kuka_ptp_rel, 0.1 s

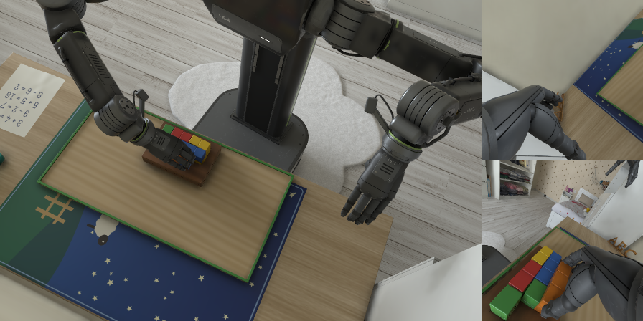R joints 85 32 -103 97 120 -51 -45, 435 -8 86, -23 -1 -97, -13 99 2, 74, tips 13 -3 104, 17 84 106, 3 83 105, -11 79 102, -23 80 90. L joints -61 80 90 127 86 -82 27, 404 405 309, 0 0 -100, -100 0 0, 81, tips 13 10 103, 18 -89 104, 3 -90 105, -11 -90 102, -24 -88 86. Torso joints 650. Base. Camera 787 324 1006, -41 -18 -90, -52 85 7

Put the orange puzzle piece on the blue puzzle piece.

R: PTP_REL {A1 -0.30, A2 -0.11, A3 -0.04, A4 -0.20, A5 -0.14, A6 0.14, A7 -0.15}
R: GRIP(58.9)
R: SET_thumb({thumb_x -1.1, thumb_y -0.2, thumb_z 0.0})
